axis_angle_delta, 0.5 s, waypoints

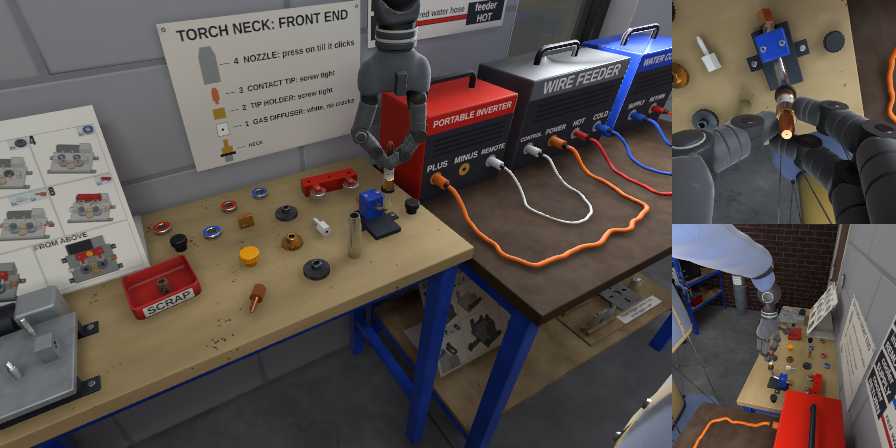R 637 -100 997, 0 0 -100, -49 -87 0, 0, tips 0 -14 175, 15 15 178, -15 -2 173. Base. Camera 183 326 1320, 66 -45 -60, -58 -81 -3

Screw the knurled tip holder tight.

position: 0.3 0.3 -0.1; rotation: -0.01 0.00 -1.00 48.6; thumb: 0.0 1.8 -0.8; index: 0.0 -1.7 -0.6; middle: 0.0 -0.3 -0.2
base: 0.0 0.0 0.0
